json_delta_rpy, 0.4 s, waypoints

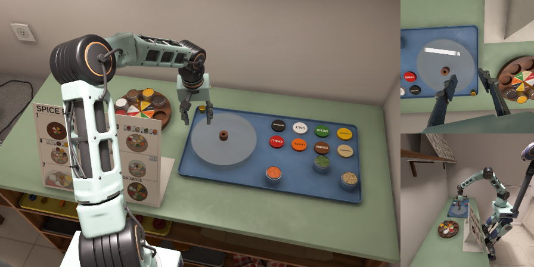R 567 -33 148, 6 0 -100, -22 98 -1, 61. Base. Camera -165 -257 1043, 59 18 -79, 22 -97 -6

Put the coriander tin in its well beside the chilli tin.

{"arm": {"position": {"x": -22.5, "y": -148.0, "z": 1.3}, "rotation": {"roll": 0.0, "pitch": -1.3, "yaw": -17.2}}, "base": {"forward": 0.0, "left": 0.2, "turn_left": 0.0}}
